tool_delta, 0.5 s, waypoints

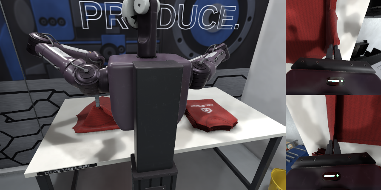R 231 541 916, 8 92 -39, -19 40 90, 4. L -271 443 842, 8 92 -39, 19 -40 -90, 5. Base. Camera 1400, 0 41 91, 100 -1 0

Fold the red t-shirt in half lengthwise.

R505506495502500500496 L496479493499500500502 B500500500
